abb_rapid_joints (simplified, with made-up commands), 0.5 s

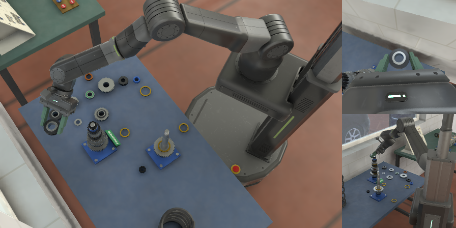R joints -41 69 44 49 46 101, 592 576 175, -2 71 -71, 100 3 0, 56. Torso joints 429. Base. Camera 85 864 1397, 13 -39 -91, -89 -46 7
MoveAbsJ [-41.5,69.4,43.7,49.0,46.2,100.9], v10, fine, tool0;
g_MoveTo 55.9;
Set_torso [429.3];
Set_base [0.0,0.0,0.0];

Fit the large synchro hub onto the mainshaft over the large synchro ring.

MoveAbsJ [-42.4,56.1,55.4,48.8,52.7,96.4], v300, fine, tool0;
g_MoveTo 39.5;
